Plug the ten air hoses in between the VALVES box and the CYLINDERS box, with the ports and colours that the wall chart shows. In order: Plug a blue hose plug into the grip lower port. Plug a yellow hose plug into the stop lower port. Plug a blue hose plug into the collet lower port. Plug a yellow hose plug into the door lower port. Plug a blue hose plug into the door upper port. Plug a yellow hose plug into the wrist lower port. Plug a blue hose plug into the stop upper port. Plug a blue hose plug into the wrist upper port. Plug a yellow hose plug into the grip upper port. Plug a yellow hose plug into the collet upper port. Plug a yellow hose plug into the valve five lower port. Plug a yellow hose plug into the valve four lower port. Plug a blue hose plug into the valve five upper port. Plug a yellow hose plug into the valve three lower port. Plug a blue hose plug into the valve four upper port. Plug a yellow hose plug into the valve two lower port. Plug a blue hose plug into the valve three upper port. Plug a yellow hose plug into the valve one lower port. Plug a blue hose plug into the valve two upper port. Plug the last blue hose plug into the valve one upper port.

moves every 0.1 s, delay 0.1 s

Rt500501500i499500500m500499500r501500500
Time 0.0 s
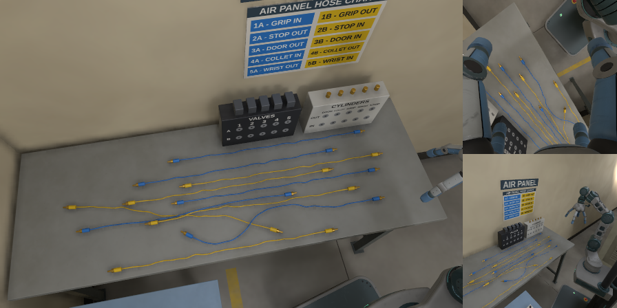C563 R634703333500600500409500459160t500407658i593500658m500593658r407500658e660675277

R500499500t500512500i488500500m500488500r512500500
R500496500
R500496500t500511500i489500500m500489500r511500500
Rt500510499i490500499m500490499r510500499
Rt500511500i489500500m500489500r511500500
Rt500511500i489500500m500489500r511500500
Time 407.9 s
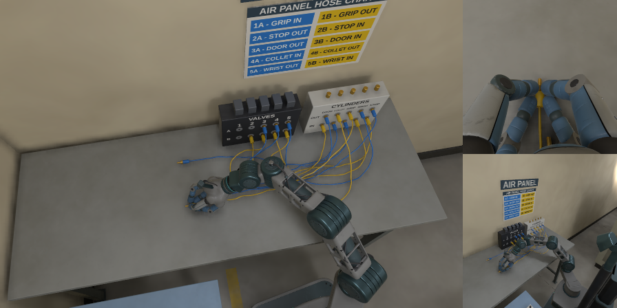C563 R461800353428568488536552578014t500485658i516500657m500518659r482500659e563743323

Rr512500494
hold
R499501500m500487494r513500494
R499498500m500487493r513500493
R499494500m500486493r514500493e501502500
R499490499
R502487501500502500500m500485493r515500493
R504485504500506500500m500485492r515500492
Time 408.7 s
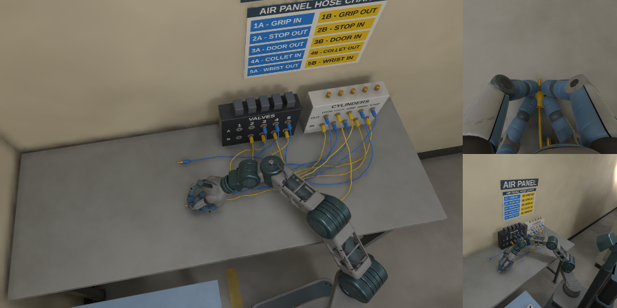C563 R461797353428568488536552577014t500485658i516500657m500518658r482500658e563743323

R511483510500512500500m500484492r516500492
R518480518500519500500
R525481525500524500500r517500492
R528484529500527500500m500483491r517500491
R529487531500529500500
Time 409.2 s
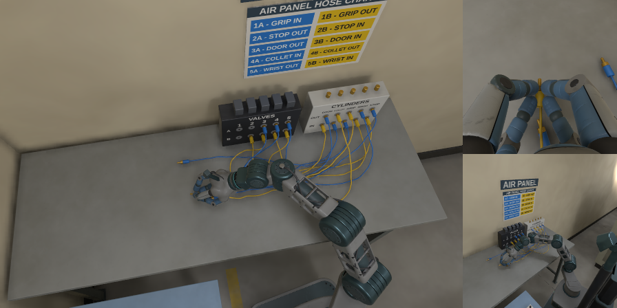C563 R470788363427568510558552563014t500485658i516500657m500518658r482500658e574735313

R528489531501530499500m500482491r518500491
R528491531501530499500
R527493531500530499500r519500490
R527495531500531500500m500481490
R526496531501531499500e491502494
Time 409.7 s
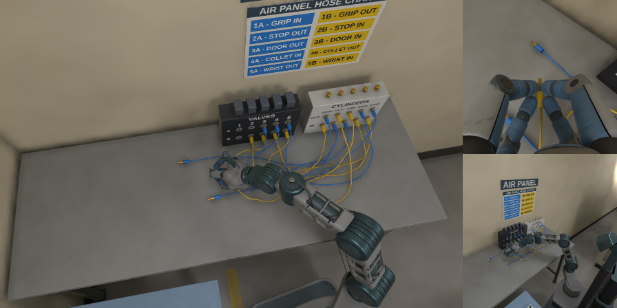C563 R486783380443568546582553523014t500485658i516500657m500518658r482500658e578730305

R526498533501530499500r520500490
R527501535500530499500m500480489r520500489
R524505535500529499500r521500489
R520509532501525499500m500479489
R515512525501520499500
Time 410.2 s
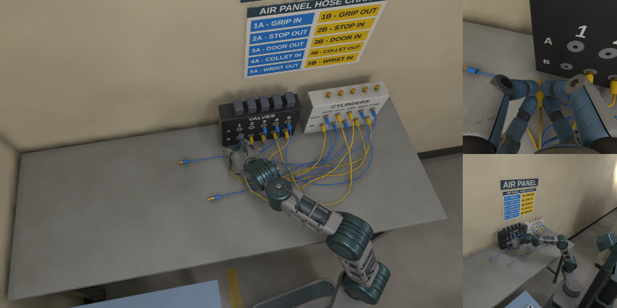C563 R500784399474569568583552479014t500485658i516500657m500518658r482500658e568733308

R509513517501514500500r522500488
R503510510500509500500m500478488
hold
R499501501
Rm500477488r523500488
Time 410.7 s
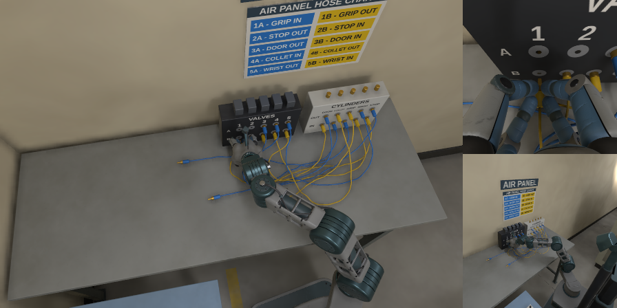C563 R504788405487569571578552464014t500485658i516500657m500518658r482500658e562736311

Rr523500487
Rm500477487
Rm500476487r524500487
R499501502501500500500
R498501504m500476486r524500486
R498501506r525500486
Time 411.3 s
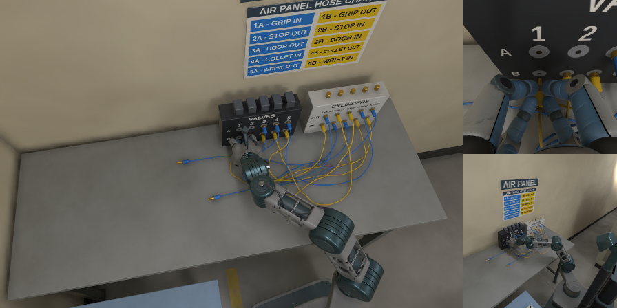C563 R504788406487568572578552464014t500485658i516500657m500517658r483500658e561736311

R499500506m500475486
R499500506r525500485
R499499506m500475485
R499499504r526500485
Rm500474485
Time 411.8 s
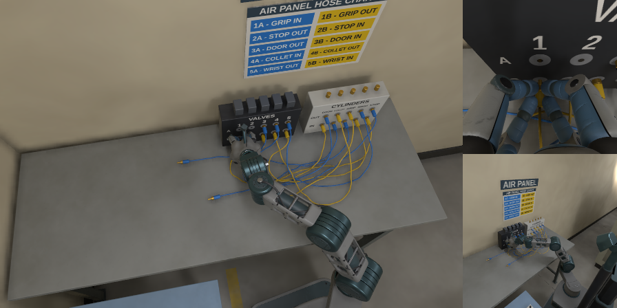C563 R503788409487568572578552464014t500485658i516500657m500517658r483500658e560737313

R500500502
Rm500474484r526500484
Rr527500484
Rm500473484
R499500504
R499500506r527500483
R499500506501500500500m500473483r528500483
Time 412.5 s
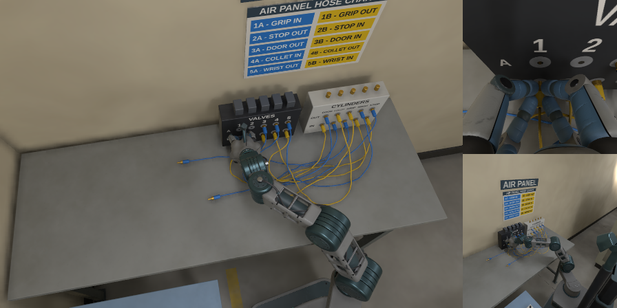C563 R503788409488568572578552464013t500485658i516500657m500517658r483500658e559738314

R499500505m500472483
R499501505
R499501506502500500500
Rm500472482r528500482
R499500506m500471482r529500482
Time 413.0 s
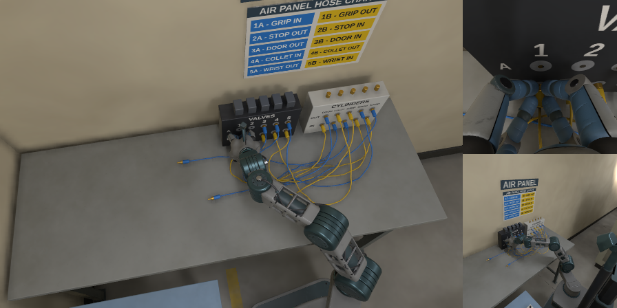C563 R503788410488568573578552465014t500485658i516500657m500517658r483500658e559738314

R499500507
hold
R500501507r529500482
R500501506m500470482
R500501506502500501500m500470481
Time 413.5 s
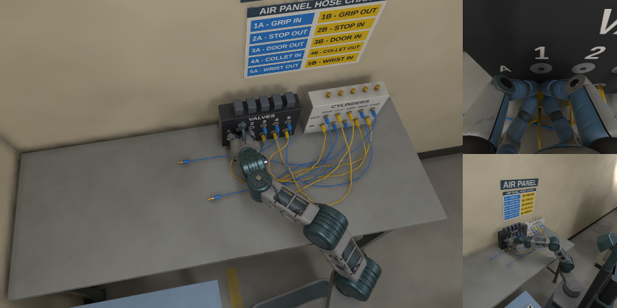C563 R502788411488568573578552465013t500485657i515500657m500517658r483500658e558738314

R499501507r530500481
hold
Rt500498501i501500501m500469481
hold
Rt500497501i502500501
Rm500469480
R500501505504500501500t500492501i507500501m500473481r526500482
R500501503509500502500t500491502i508500502
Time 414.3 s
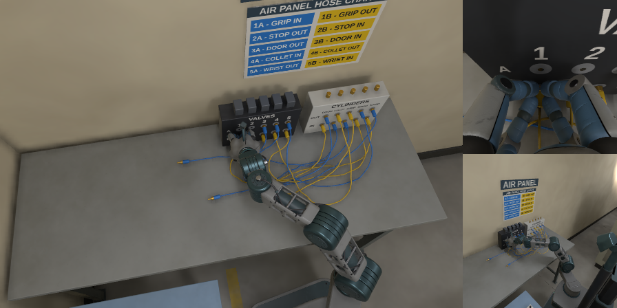C563 R503788411488567573578553465012t500486657i514500657m500517658r483500658e559738314

R500500501514500503500t500482501i517500501m500482483r517500484
R501500500516500503500t500481502i518500502m500483485r515500485
R501499500513500502500t500481502i519500502m500485486r513500487
R500500500507500501500t500484503i517500503m500488490r510500490
Rt500486504i515500503m500490492r509500493
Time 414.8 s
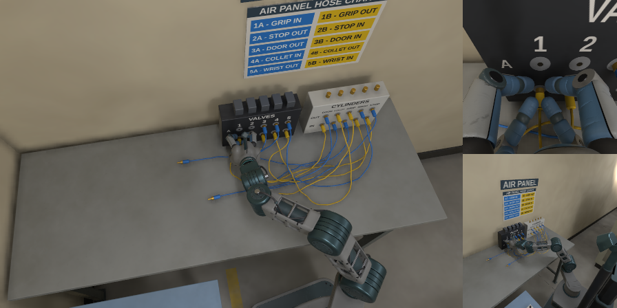C563 R503788410486549586576561478023t500474655i525500655m500516652r484500652e561738310

Rt500494502i503500501m500500501r500500501
Rt500503500i492500499r494500506
Rt500508498i486500496m500503504r497500504
hold
hold
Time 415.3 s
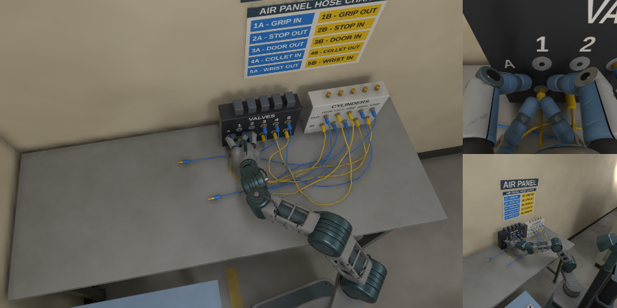C563 R503788410485548587576562479019t500475655i522500655m500513651r484500653e561738310

Rt500496503i508500504m500517507r487500505
Rt500496503m500520507r485500505
Rt500496503i509500504m500521507r483500506
Rt500496502m500512503r492500502
Rt500495502i504500501r499500500
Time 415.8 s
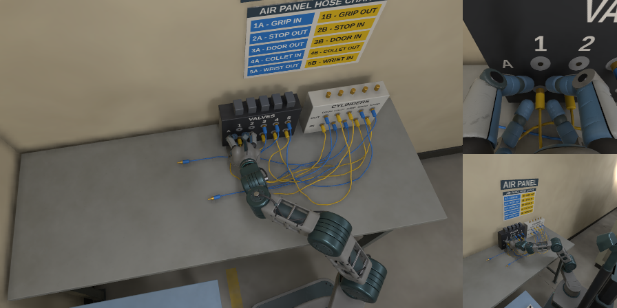C563 R503788410485548586576562478036t500476656i524500656m500531658r470500658e561738310

Rm500502500r503500499
Rt500494502i505500501m500499500
R500498500i505500502m500498500
R501494497t500493503i505500502m500497500
R502487490498500500500i504500502m500497499r501500500
R504477482494500499500i501500501m500496499
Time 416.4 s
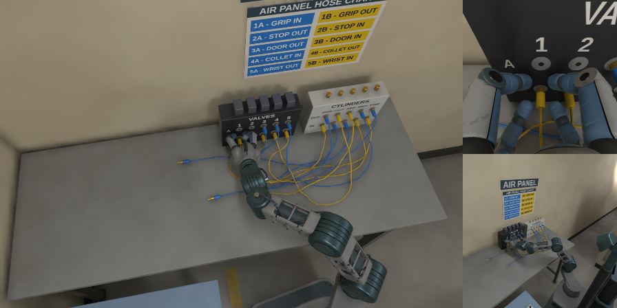C563 R503786408485549586576561478043t500469659i529500658m500531659r472500657e562737308

R503472475492496499500t500502499i498500500
R499476473493486499500t500504498i498500499m500497499
R495484472496477498500i498500499
R491491471497471498500
R487496469497467498500
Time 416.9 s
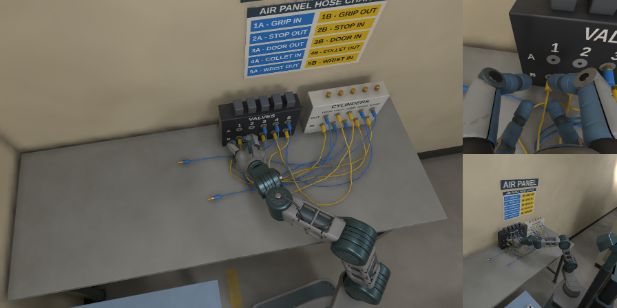C563 R501776394464558574582557495036t500472657i528500658m500528657r473500657e578729301

R486499470497466498500
R485501471497466498500t500502499i497500499m500497499r503500499
R484504472497466498500t500508497i487500495m500487495r513500495
R485505474497466498500t500503499i495500498m500495498r505500498
R485507475497466498500t500510496i484500493m500485493r515500493
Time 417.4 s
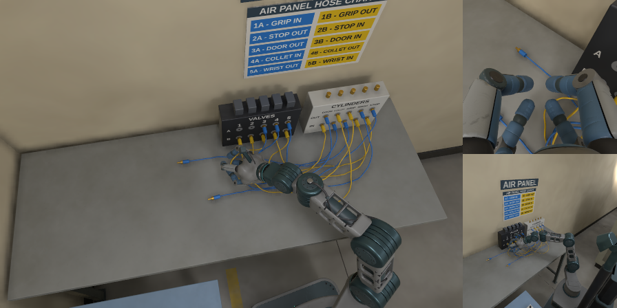C563 R492777378433563539574554541023t500478655i520500655m500520655r480500655e587729303

R484509475498466498500t500498501i501500501m500501501r499500501e492517533
R483511474498465497500t500496502i507500503m500507503r493500503
R485514475499467497500m500510505r490500505
R485517479499470498500i507500503
R488518483499475498500
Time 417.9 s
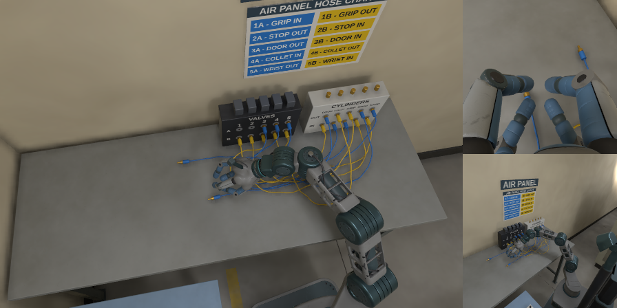C563 R483783364426567495542551575031t500474657i525500657m500524657r476500657e579737321

R492518489499481498500
R495514494500487499500
R498508498
hold
hold
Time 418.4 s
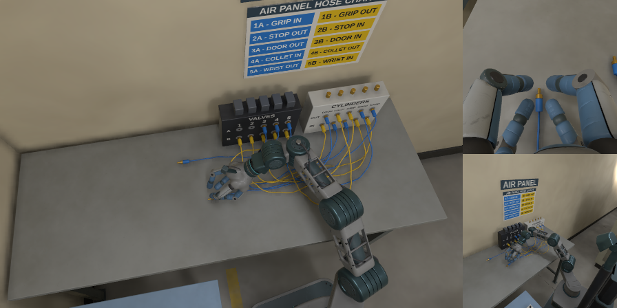C563 R481789361430569481528551582032t500474657i525500657m500525657r475500657e573743329

hold
R500509500499500500500
R500517500498501501500
R501521500
R501519499
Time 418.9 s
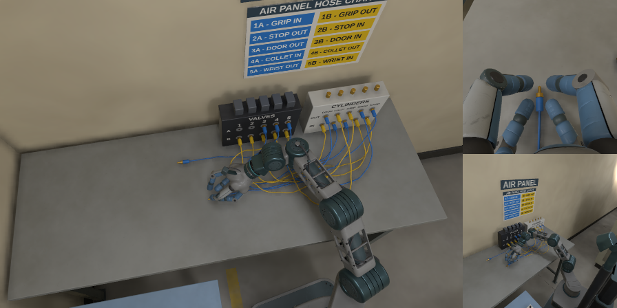C563 R481795361429568480528553580032t500474657i525500657m500525657r475500657e573744329

R500516499
R500511500t500504500i495500500m500495500r505500500
R500506501
R500504500t500504500i495500500m500495500r505500500
R500504499t500504500i495500500m500495500r505500500e501504500
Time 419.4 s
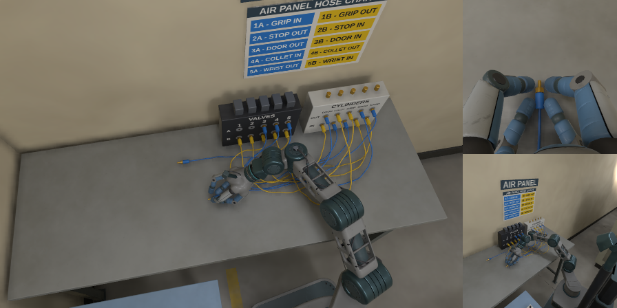C563 R481800361429568480528553580024t500478657i521500658m500521657r479500657e574745329

R500504499t500504500i495500500m500495500r505500500
Rt500504500i495500500m500495500r505500500
Rt500504500i495500500m500494500r506500500
Rt500504500i495500500m500493499r507500499
Rt500505500i495500500m500492499r508500499
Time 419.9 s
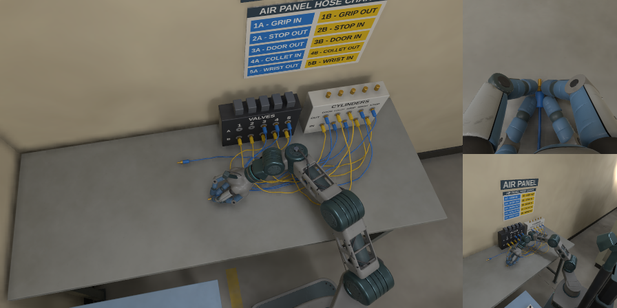C563 R482800361429567481528552581016t500484657i514500658m500519659r481500659e574746329

Rt500505500i495500500m500491498r509500498
Rt500499500i503500500m500497498r503500498
Rm500496497r504500497
Rm500496496r504500496
Ri502500500m500495496r505500496
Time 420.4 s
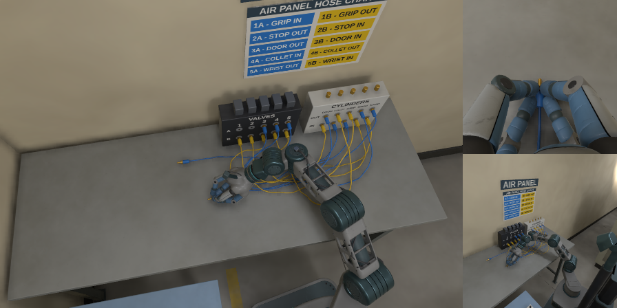C563 R481800361429567481528552581015t500485657i515500658m500519659r481500659e574746329

Rm500494496
Rm500493497r506500497
Rr507500497
Rm500492497
Rr508500497
Rm500491497
R499502500m500490497r509500497
Rr510500497
Rm500489496
Rr511500496
Rm500488495
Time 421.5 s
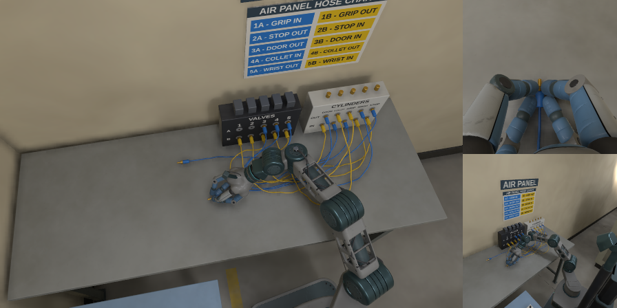C563 R481800361429568481528552580015t500484657i516500658m500518659r482500659e574746329

Rr512500495
hold
Rm500487494r513500494
R499501499
R499498499m500486494
R499494500r514500493
R500490500m500485493
R502487501500502500500r515500493
R503485503500506500500m500484492
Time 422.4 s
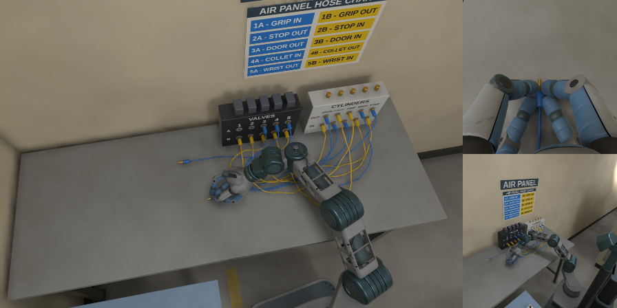C563 R481797360429568481528552580015t500484657i516500658m500518659r482500659e574744328

R507482508500513500500r516500492
R514478514500520500500
R520476519500525500500m500483491
R523477523500529499500r517500491
R524480525500531499500m500482491
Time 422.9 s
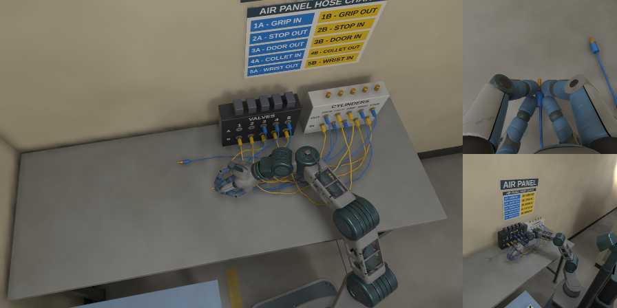C563 R488787368427568504552553567014t500484657i516500658m500518659r482500659e584735315

R524482525500532499500r518500491
R523484526501532500500m500482490e511489472
R522485526501531499500r518500490e505493478
R522486527500532499500m500481490r519500490
R521487528500532499500m500481490
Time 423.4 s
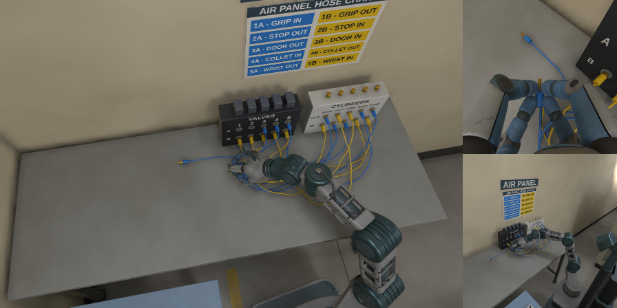C563 R501778383441568543581552527014t500484657i516500658m500517658r482500658e588729302

R520488530501532499500
R521490532501532499500m500480489r520500489
R519493533500530499500
R516496531500527499500
R510500527501521499500m500479489r521500489
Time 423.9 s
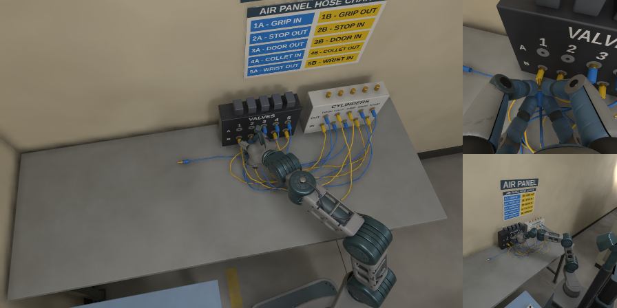C563 R513773400473569567583552480014t500484657i516500658m500517658r482500658e577730305

R504503520501515499500m500479488r521500488
R501503513501509499500
Rr522500488
R500501501500501500500m500478488
R500500500500501500500m500478487
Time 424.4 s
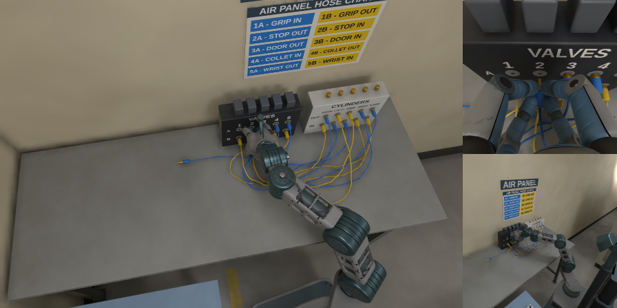C563 R515773408486569571578552465014t500484657i516500658m500517658r483500658e570732309

Rr523500487
hold
Rm500477487
hold
Rr524500486
R500500501m500477486
R499500504501500500500m500476486
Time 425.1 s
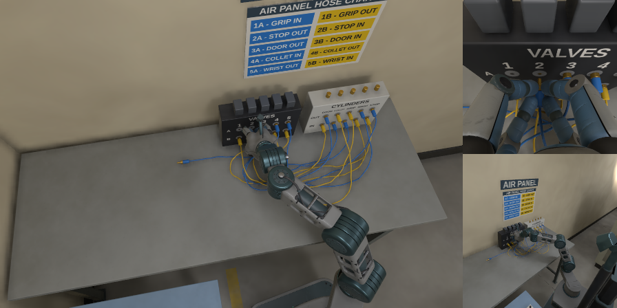C563 R515773408487569571578552465014t500484657i516500658m500517658r483500658e570732309

R498500506r525500486
R498500506
R499500505r525500485
R500500505m500475486
R500499504m500475485r526500485
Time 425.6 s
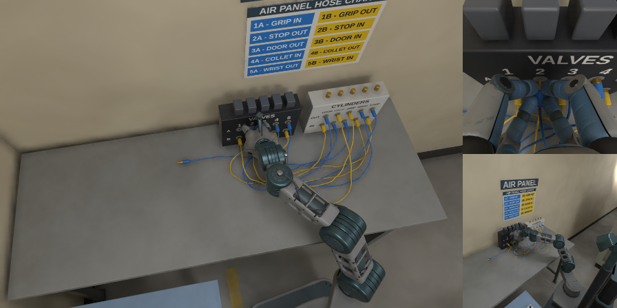C563 R515773410487568572578552465014t500484657i516500658m500517658r483500658e568733311

R499499503
hold
R500500502m500474485r526500484
Rr527500484
Rm500474484
R499500504
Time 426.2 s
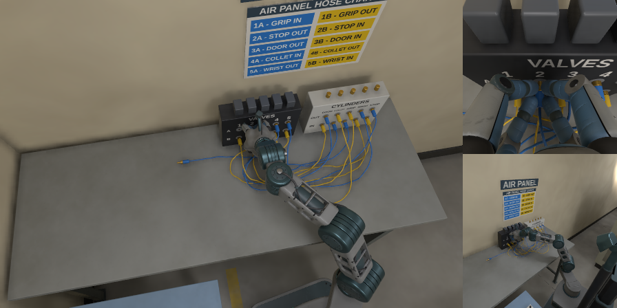C563 R514773411487568572578552465014t500484657i516500658m500517658r483500658e568733311

R499500506m500473484
R499501506
R499500505501499500500r528500483
R499500506
R499501506m500472483
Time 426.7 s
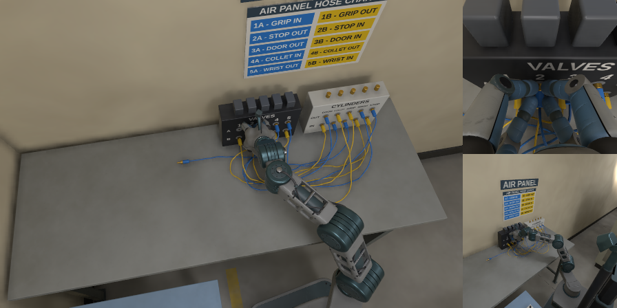C563 R514773412487568572578551465014t500484657i516500658m500517658r483500658e567734312

R499501506502500501500
R499501506r529500483
R499501506r529500482
R499501507m500472483
Rr529500482
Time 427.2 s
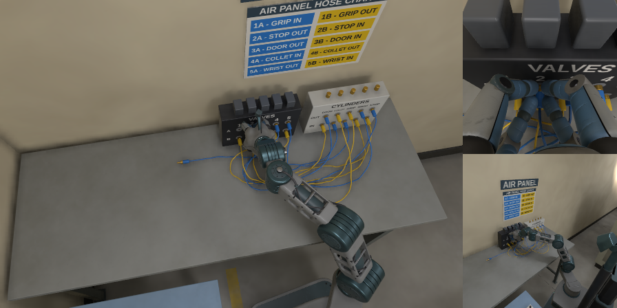C563 R514773413486568572578552466013t500484657i515500658m500517658r483500658e567734313

R499501506m500471482
hold
R499501507r530500481
Rt500499501
Ri502500501
Rm500470482
R499501506502500500500i503500501
Rm500470481
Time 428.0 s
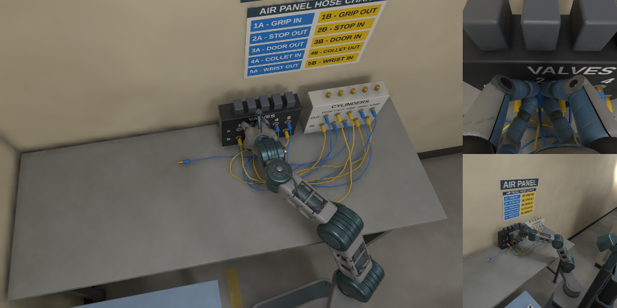C563 R514773413486568572578552466012t500486657i514500657m500517658r483500658e567734313

Rt500497501r531500480
Rt500496502i505500502r530500481
R499501505504500501500t500492501i509500501m500474482r527500481
R500501503510500502500t500493502i507500502m500472482r529500481
R500501501514500503500t500481502i519500502m500483485r518500484
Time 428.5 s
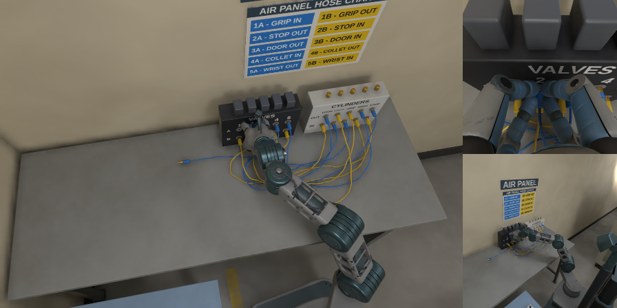C563 R514773413486563577578555469014t500484656i516500656m500517657r483500657e568733311

R501501501516500504500t500481502i520500502m500485486r515500485
R500500501513500503500t500480501i520500501m500487486r513500485e509504491
R501499501t500483502i518500502m500489489r510500489
Rt500485503i516500503m500491492r508500492
Rt500497502i502500502m500503502r495500504
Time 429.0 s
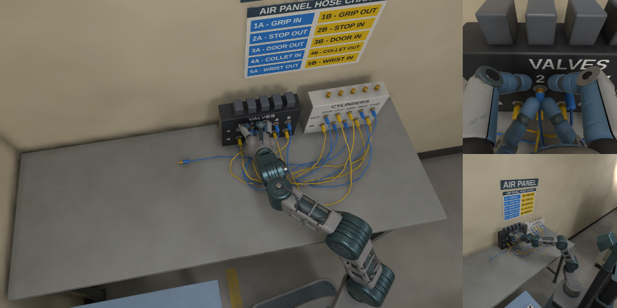C563 R514773412484549586576562479023t500469656i531500656m500511648r491500646e572734307

Rt500505500i492500499m500507506
Rt500509498i487500497m500504504r495500506
Rt500507498
Rt500504499m500500501
Rr501500500
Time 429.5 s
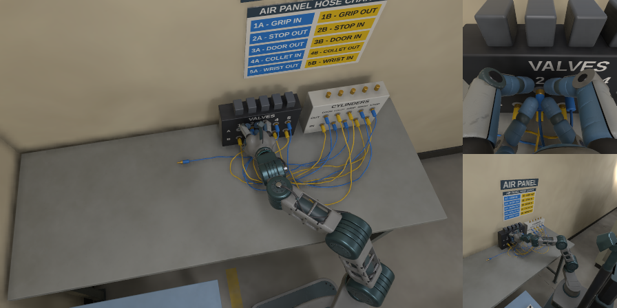C563 R514773413484549586576562479020t500477654i519500653m500516652r484500653e572734307

Rt500495503i508500504m500514506r486500505
Rm500516506r484500505
Ri508500504m500517506r483500506
Rt500495502m500506501r493500502
Rt500495503i505500502m500499500r501500500
